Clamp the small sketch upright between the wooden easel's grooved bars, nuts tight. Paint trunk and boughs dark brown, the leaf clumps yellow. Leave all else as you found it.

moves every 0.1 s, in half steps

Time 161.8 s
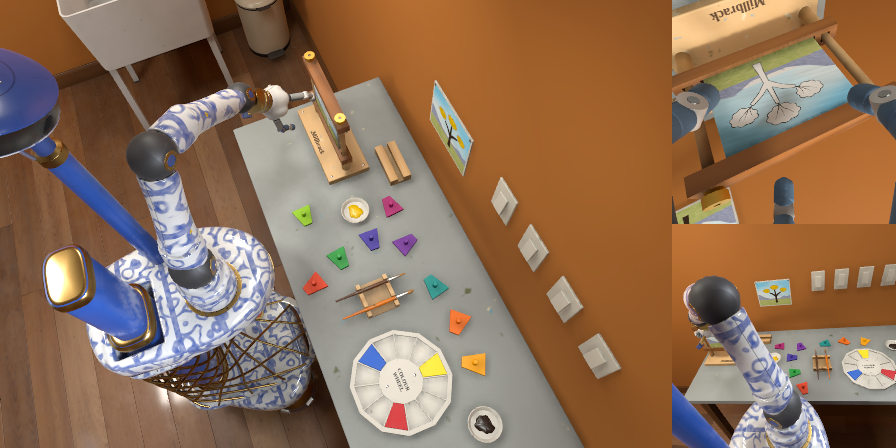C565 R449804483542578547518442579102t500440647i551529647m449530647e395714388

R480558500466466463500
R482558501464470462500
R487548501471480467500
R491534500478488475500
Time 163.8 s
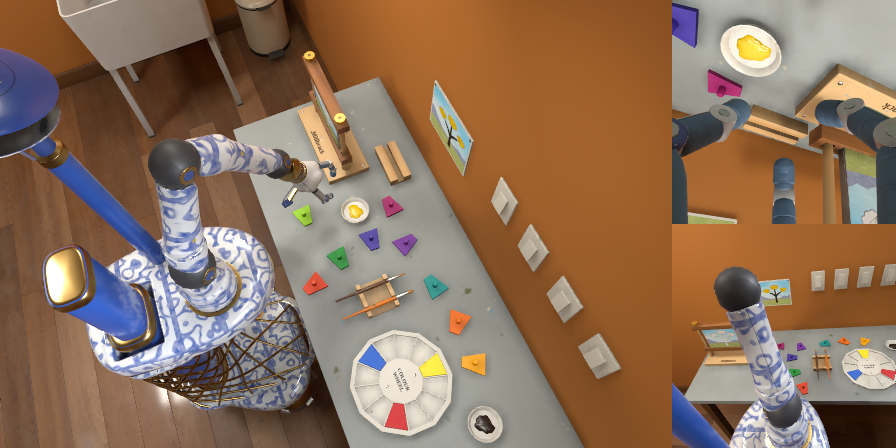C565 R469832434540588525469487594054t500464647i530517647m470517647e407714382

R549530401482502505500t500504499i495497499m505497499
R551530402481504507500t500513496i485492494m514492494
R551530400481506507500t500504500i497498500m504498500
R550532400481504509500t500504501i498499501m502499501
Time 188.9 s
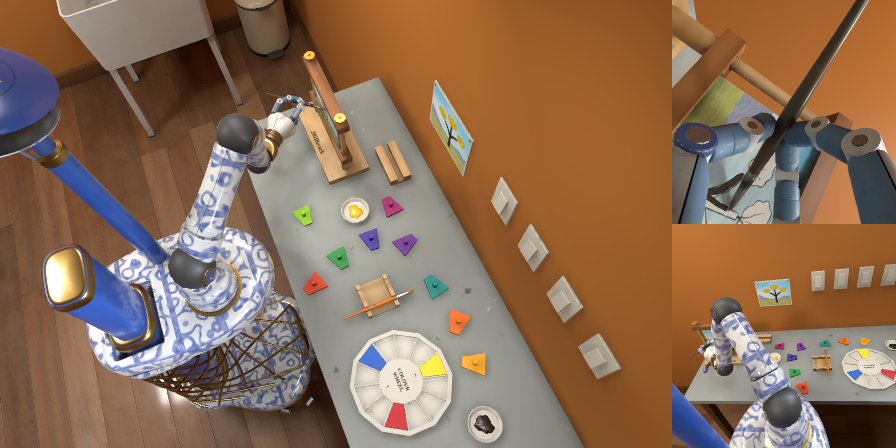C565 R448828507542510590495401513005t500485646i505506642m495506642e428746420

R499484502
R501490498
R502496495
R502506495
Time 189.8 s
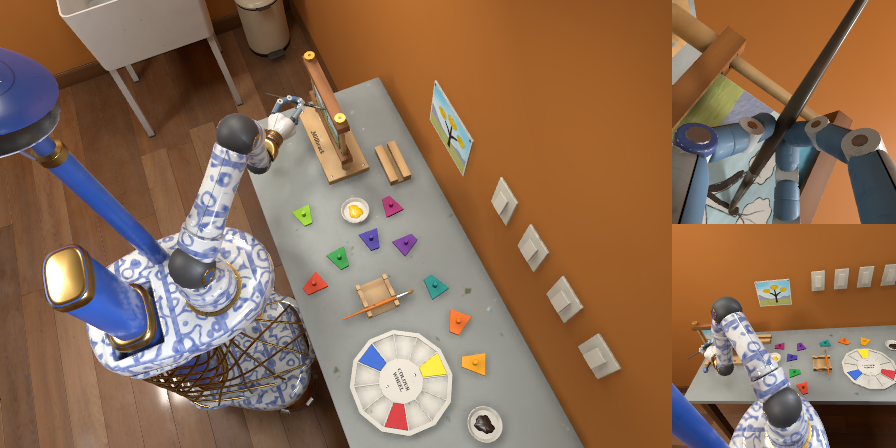C565 R448827506542510590495401513005t500485646i505506642m495506642e428746420

R500506500
R503514499
R503516499
R501516498
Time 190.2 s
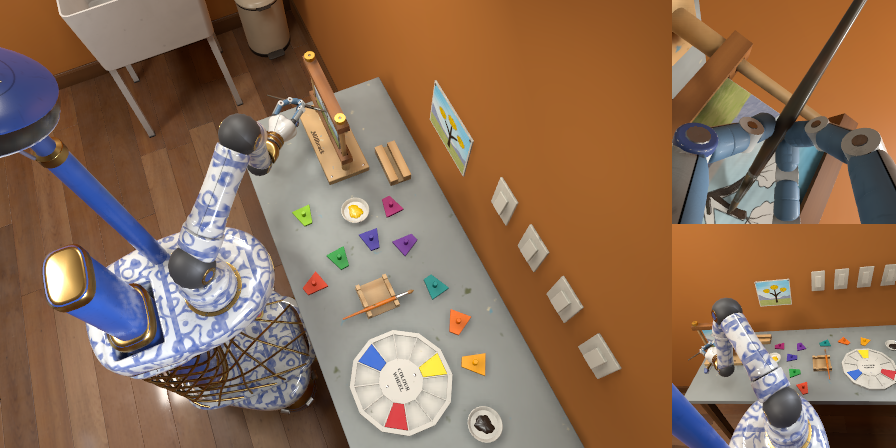C565 R448830506542510590495401513005t500485646i505506642m495506642e429748421

R501516498
R501516498
R500516500
R499514502500498500500
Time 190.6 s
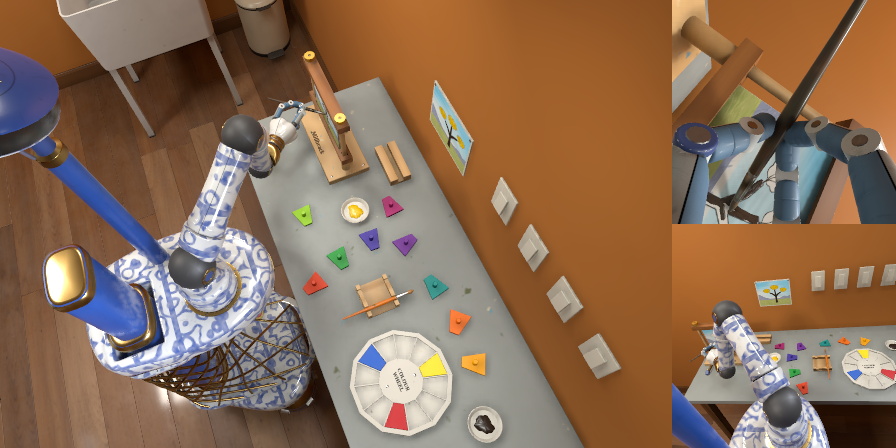C565 R448833506542510590495401513005t500485646i505506642m495506642e429751423

R500504500
R502494496
R503490493
R505492489
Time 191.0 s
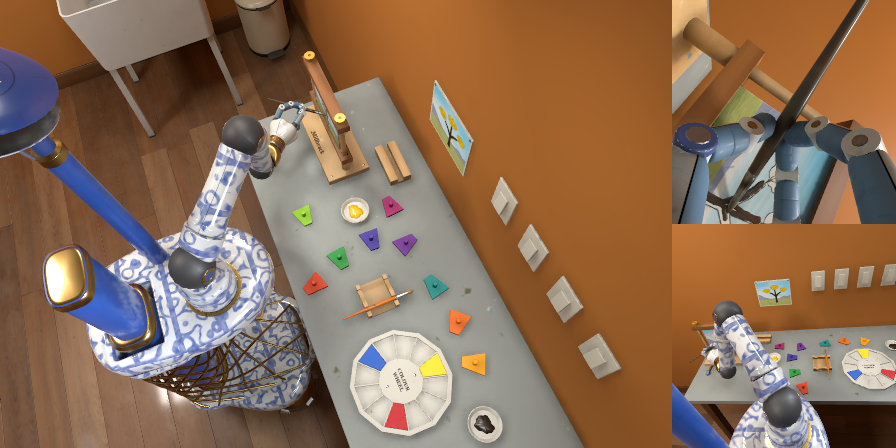C565 R448833506541510591495401513005t500485646i505506642m495506642e430751422

R504494486
R503492488
R504490491
R504488491
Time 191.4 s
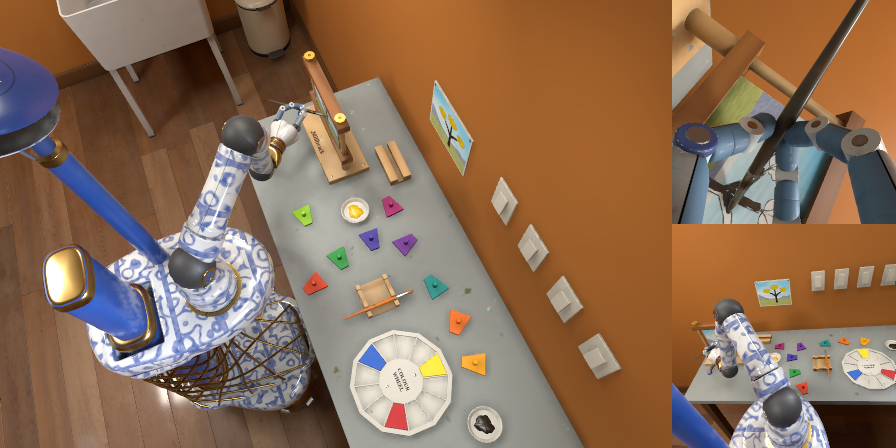C565 R449832503541510591495401513005t500485646i505506642m495506642e430749421

R506490487
R507492485
R506492487
R503490488m517487487
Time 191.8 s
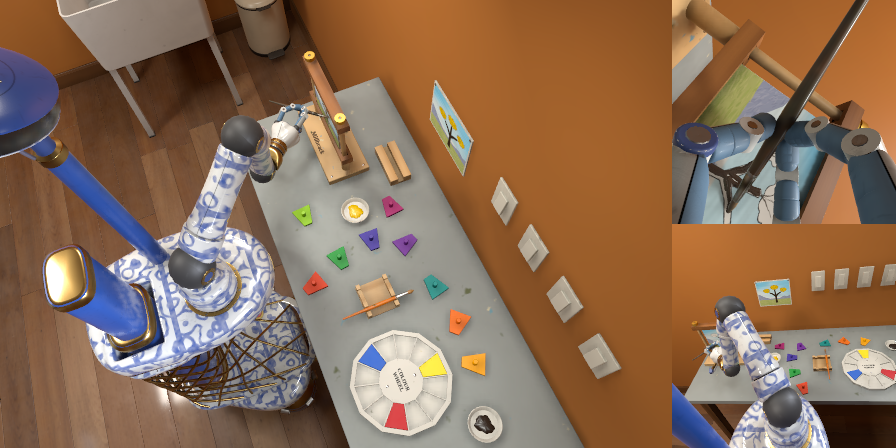C565 R450830500541510591495401513005t500485646i505506642m495506642e430747419

R502492490
R503496493
R502502495
R501506498
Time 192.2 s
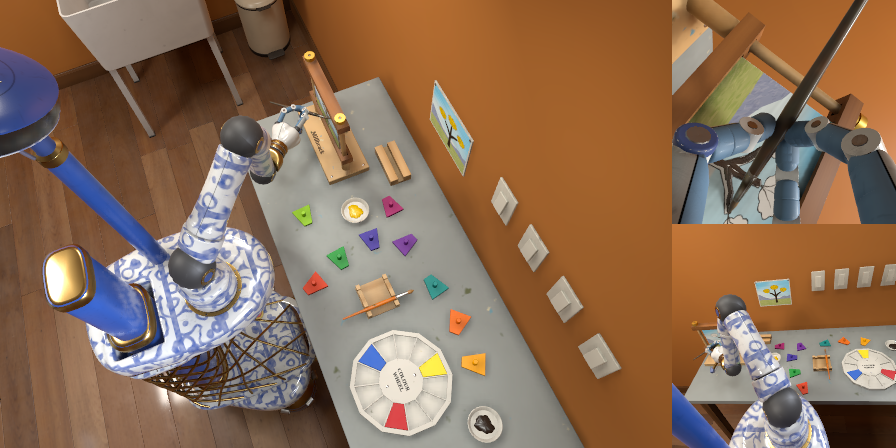C565 R451829499541510591495401513005t500485646i505506642m495506642e431746418

R498506504m517487486
R496506509
R494508513
R496508514
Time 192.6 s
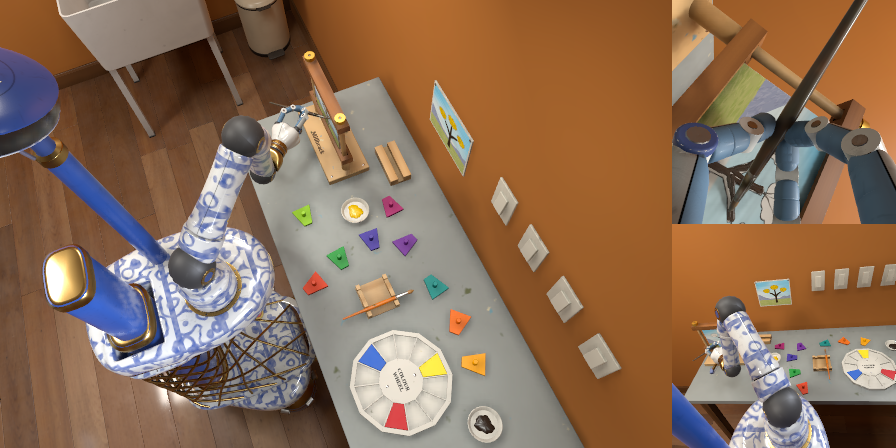C565 R450831500541510591495401513005t500485646i505506642m495506642e431747419

R496508514
R494510513
R495510511
R495510511
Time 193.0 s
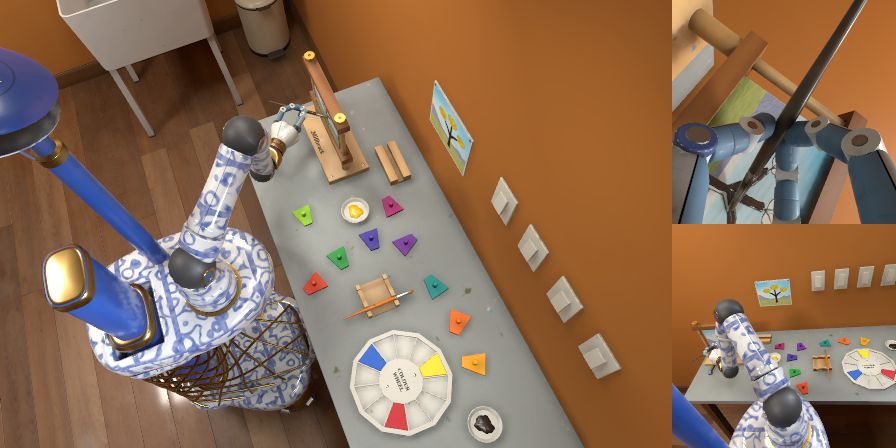C565 R449833503541510590495401513005t500485646i505506642m495506642e430750421

R496512509
R496512509
R498508510
R497504507
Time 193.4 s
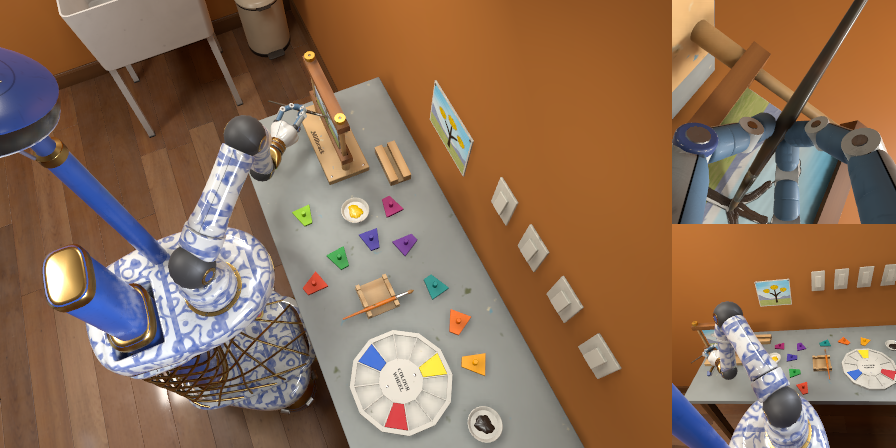C565 R448835505541510591495401513005t500485646i505506642m495506642e430753423

R499506502
R501508498
R501512498
R501516498
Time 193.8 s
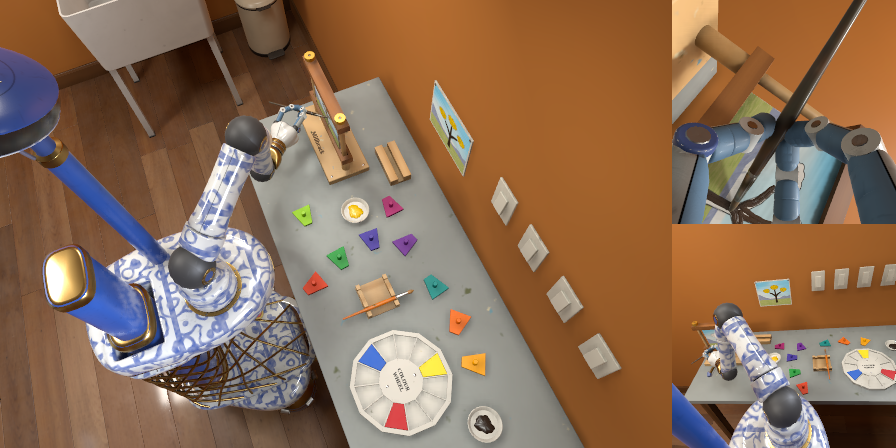C565 R448837506541510590495401513005t500485646i505506642m495506642e431754424

R501516498
R501516498
R500516500
R500516500
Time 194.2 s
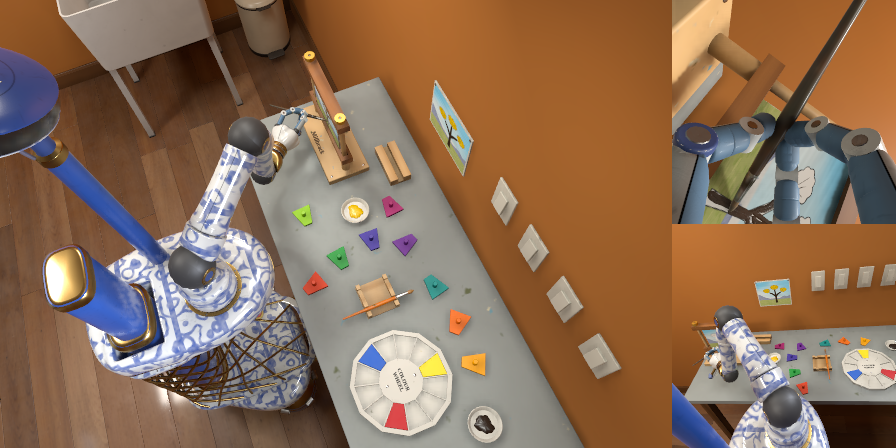C565 R448841505541510590495401513005t500485646i505506642m495506642e431758426

R500518500
R501516498
R501516498
R501516498
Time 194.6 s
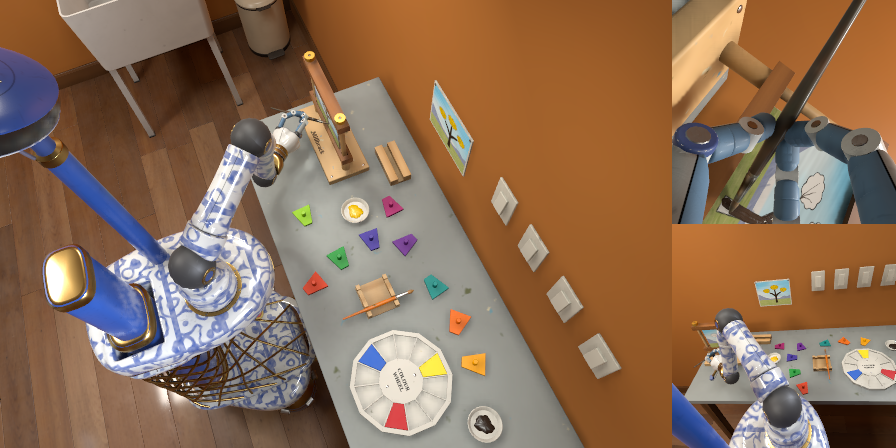C565 R448845505541510591495401513005t500485646i505506642m495506642e432761427

R501512498
R502506496
R500500500
R498498504
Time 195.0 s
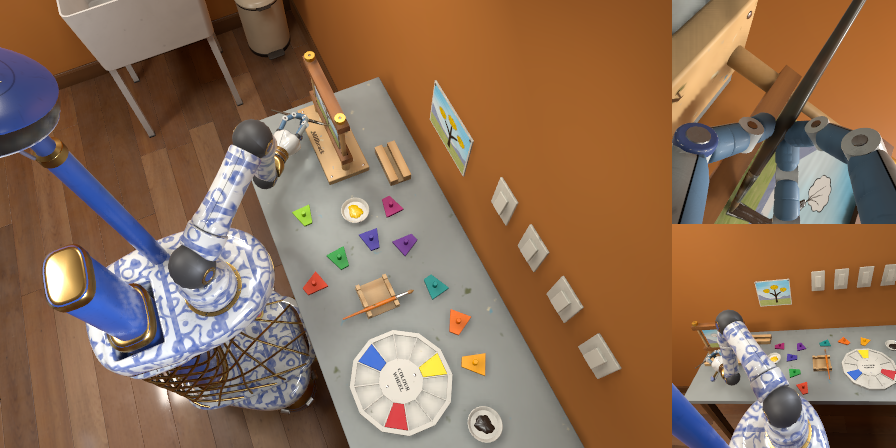C565 R449846505541510591495401513005t500485646i505506642m495506642e432762428

R498498504
R499498502
hold
hold
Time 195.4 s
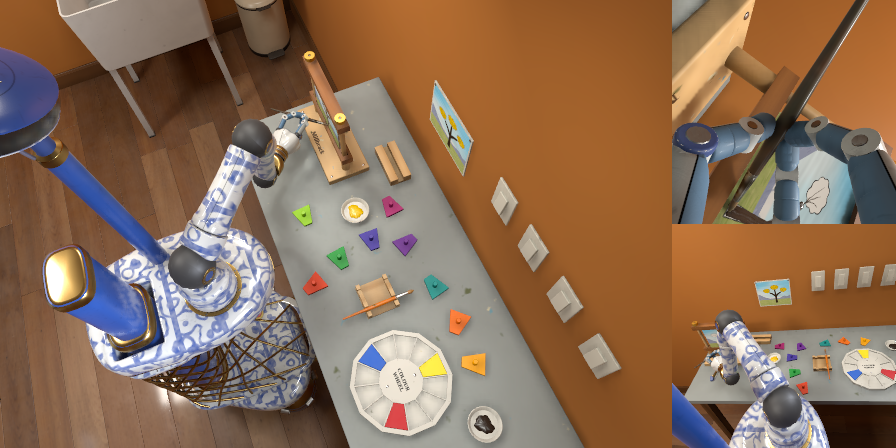C565 R448846506541510590495401513005t500485646i505506642m495506642e432762428

R493498486
R484496471498502499500
R479492458
R477484453
